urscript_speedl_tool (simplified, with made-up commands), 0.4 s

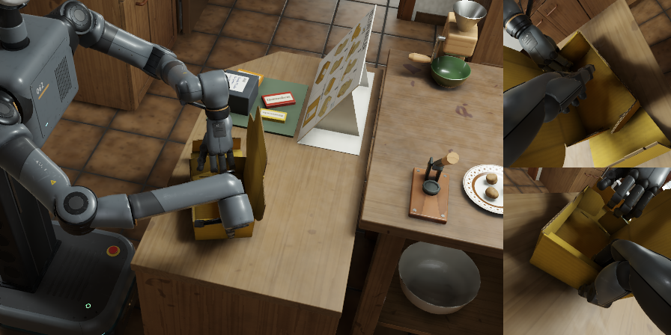R 1 1351 1081, 4 100 -1, -2 1 100, 3, tips 16 38 123, 24 56 124, 6 59 123, -14 61 120. L -40 1284 1286, 8 96 28, -14 -26 95, 0, tips 66 -95 80, 27 -81 105, 6 -84 111, -16 -79 106. Base. Camera 2179, 3 72 70, 100 -4 0

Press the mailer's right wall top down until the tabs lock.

right: speedl(in_tool([0.000, 0.000, 0.000, 0.00, 0.00, 0.00]), a=5)
right: rq_move(255)
right: set_thumb([0.000, 0.000, 0.000])
right: set_index([0.000, 0.000, 0.000])
right: set_middle([0.000, 0.000, 0.000])
right: set_ring([0.000, 0.000, 0.000])
left: speedl(in_tool([-0.039, 0.057, 0.038, -0.11, 0.01, 0.00]), a=5)
left: rq_move(255)
left: set_thumb([0.000, 0.000, 0.000])
left: set_index([0.000, 0.000, 0.000])
left: set_middle([0.000, 0.000, 0.000])
left: set_ring([0.000, 0.000, 0.000])
set_base([0.000, 0.000, 0.000])
